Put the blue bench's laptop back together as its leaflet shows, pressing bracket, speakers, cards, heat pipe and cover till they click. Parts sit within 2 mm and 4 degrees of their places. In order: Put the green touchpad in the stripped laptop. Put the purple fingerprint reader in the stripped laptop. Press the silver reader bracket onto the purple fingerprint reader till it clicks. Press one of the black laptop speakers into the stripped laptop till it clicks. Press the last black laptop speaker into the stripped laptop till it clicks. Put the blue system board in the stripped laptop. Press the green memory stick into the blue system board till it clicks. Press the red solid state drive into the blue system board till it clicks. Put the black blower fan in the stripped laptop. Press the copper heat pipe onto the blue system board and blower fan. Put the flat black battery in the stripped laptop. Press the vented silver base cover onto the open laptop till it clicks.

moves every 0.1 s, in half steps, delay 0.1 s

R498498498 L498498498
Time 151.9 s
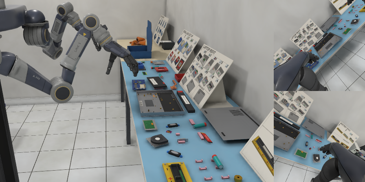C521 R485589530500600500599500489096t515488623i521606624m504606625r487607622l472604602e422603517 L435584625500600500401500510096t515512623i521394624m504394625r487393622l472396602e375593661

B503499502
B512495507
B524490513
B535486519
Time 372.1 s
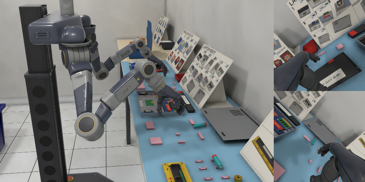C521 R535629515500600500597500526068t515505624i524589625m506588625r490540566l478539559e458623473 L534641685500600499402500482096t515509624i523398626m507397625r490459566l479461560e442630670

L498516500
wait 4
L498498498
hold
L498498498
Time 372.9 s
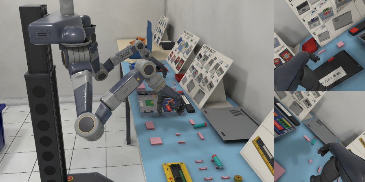C521 R535629515500600500597500526068t515505624i524589625m506588625r490540566l478539559e458623473 L533643685500600500402500482096t515509624i523398626m507397625r490459566l479461560e442631669

hold
hold
L500508496500498500500
L500516494
L500524494
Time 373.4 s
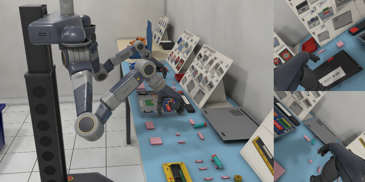C521 R535629515500600500597500526068t515505624i524589625m506588625r490540566l478539559e458623473 L534645684500600500402500481096t515509624i523398626m507397625r490459566l479461560e442631669

L500528496
L498526498e492506494
L498516500
L498506500
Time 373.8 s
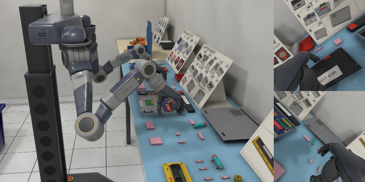C521 R535629515500600500597500526068t515505624i524589625m506588625r490540566l478539559e458623473 L534651684500600500402500481096t515509624i523398626m507397625r490459566l479461560e440633666

L498502498
hold
hold
Lt500495500i500502499m500505500
Lt500494500i500502500
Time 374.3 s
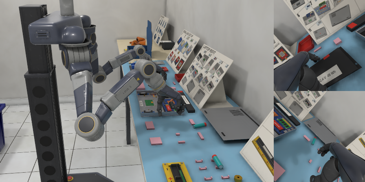C521 R535629515500600500597500526068t515505624i524589625m506588625r490540566l478539559e458623473 L534651683500600500402500481094t515508624i523399626m506398625r490459566l479461560e440633666

Lt500495500m500505500
Lt500495500i501496499m500505500
Lt500499500i501493498m500505500
Lm500505500
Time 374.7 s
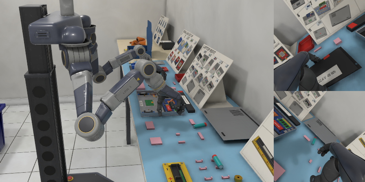C521 R535629515500600500597500526068t515505624i524589625m506588625r490540566l478539559e458623473 L534651683500600500402500481085t515503624i524401627m506404625r490459566l479461560e440633666

Lt500495501i500498499m500502500r500500499
Lt500488501i500502500m500504500r500500498l500500498
Lt500483501i500505501m500507500r500500497
L500496500t500483501r500500497l501500497
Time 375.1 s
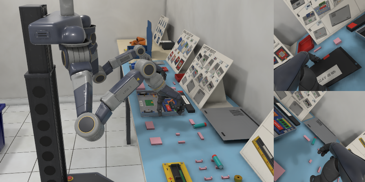C521 R535629515500600500597500526068t515505624i524589625m506588625r490540566l478539559e458623473 L534651683500600500402500481082t515501624i524403627m506405625r490459564l479461558e440633666

L500488500i500501500m500508500r500500497
L500476500r500500497l501499497
L498456498m500508500r499500497
L496444492r499500497l500500498
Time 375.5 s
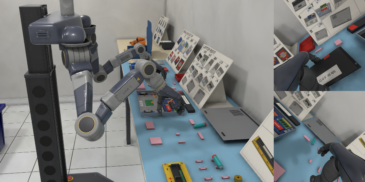C521 R536629515500600500597500526068t515505624i524589625m506588625r490540566l478539559e458623473 L534646683500600500402500481080t515500625i524403627m507405625r490459561l479460555e441632668

L492454460500502500500r500500497l500500498
L488474426
L485490407500504500500r500499498l500499498e499514476
L483494403500504500500e497516474
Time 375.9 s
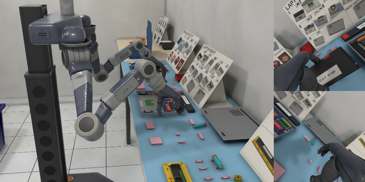C521 R536629515500600500597500526068t515505624i524589625m506588625r490540566l478539559e458623473 L532640669500600500401500483080t515500625i523403627m507405625r490459558l479460553e442633666

L483498403500504500500e501516472
L483498403500504500500t501485501r500499499l500499499e505514474
L483498403500504500500e509512476
L483498403500504500500e513510477
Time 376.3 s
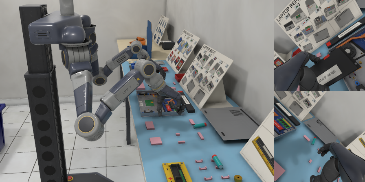C521 R535629515500600500597500526068t515505624i524589625m506588625r490540566l478539559e458623473 L529640650500600500401500485080t515500625i523403627m507405625r490458557l478459552e442635661

L483498401500504500500r499499499e517506481
L483498401498504502500
L483498403498506502500
L483498405
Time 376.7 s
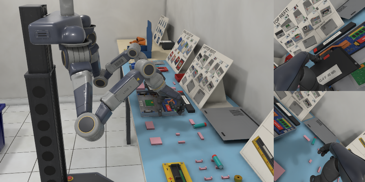C521 R536629515500600500597500526068t515505624i524589625m506588625r490540566l478539559e458623473 L525640625500600500401500489080t515499625i523403627m507405625r489457556l478458551e448637655

L483498405500504500500
L483500407500504500500
L486508421500504500500e533494484
L489516440e517498487
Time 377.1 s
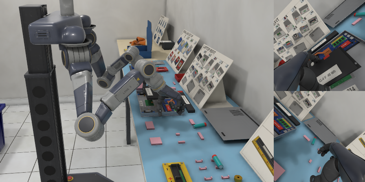C521 R536629515500600500597500526068t515505624i524589625m506588625r490540566l478539559e458623473 L522641605500600500400500492080t515499625i523403627m507405625r489457556l478458551e455636651

L492522468e496506490
L496524490e482510495
L498514502
hold
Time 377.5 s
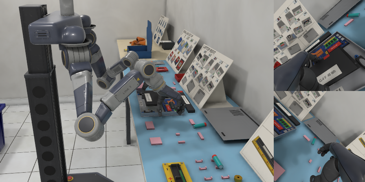C521 R535629515500600500597500526068t515505624i524589625m506588625r490540566l478539559e458623473 L521645601499600500400499492080t516499625i523403627m507405625r489457556l478458551e454637649

hold
L498498500
L498500500
L498508500502502500500
L498514502504502502500
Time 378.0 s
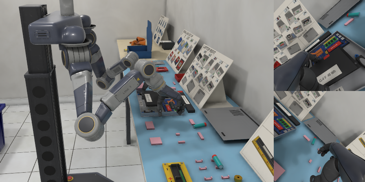C521 R536629515500600500597500526068t515505624i524589625m506588625r490540566l478539559e458623473 L521646601500600501400500493080t516499625i523403627m507405625r489457556l478458551e453638649

L498510502
hold
hold
L498498500
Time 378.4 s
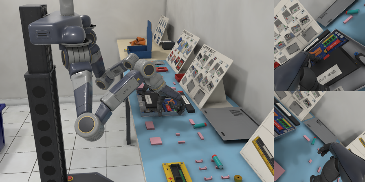C521 R536629515500600500597500526068t515505624i524589625m506588625r490540566l478539559e458623473 L521648601499600502400499493080t516499625i523403627m507405625r489457556l478458551e452638649

hold
L498502500
L498506500
L498506502
L498506502t500489500m499506500
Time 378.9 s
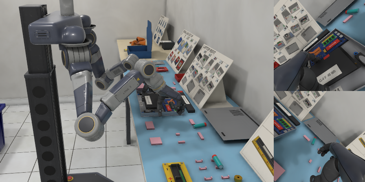C521 R536629515500600500597500526068t515505624i524589625m506588625r490540566l478539559e458623473 L521649601499600502400499493080t516499625i523403627m507405625r489457556l478458551e451638649

L498504500t500496500m500502500
Lt500501500i500499500m500499500
Lt500502500i500498499m500498500
L496498500m500498500
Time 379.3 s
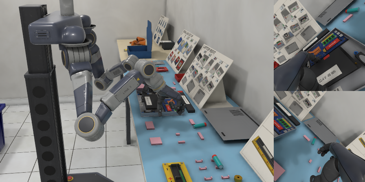C521 R536629515500600500597500526068t515505624i524589625m506588625r490540566l478539559e458623473 L522650601499600502400499493083t515502624i523403627m506404625r489457556l478458551e451639648

hold
hold
Li500497499
Li500496499
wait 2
Lt500502500m500498500r500500501l500500501
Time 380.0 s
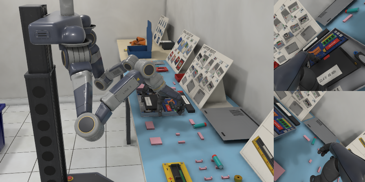C521 R535629515500600500597500526068t515505624i524589625m506588625r490540566l478539559e458623473 L521650601499600502400499493085t515502624i523402627m506403625r489457556l478458551e450639648

Li500501500
L498500504t500502500m500498500r500502502l500501501
Li501497499r500502504l500500501
Lt500501500r500501504l500500501
Lr500500502l500500502
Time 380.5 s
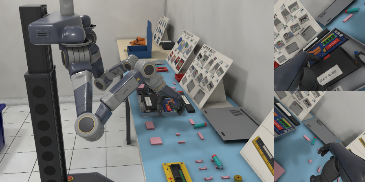C521 R536629515500600500597500526068t515505624i524589625m506588625r490540566l478539559e458623473 L521650601499600502400499493088t515505624i524404627m506401625r490459559l478459553e450639648

Li500496498r500500501
L498496500t500503500i500495498m500497500
L498486500
L498472502m500497500
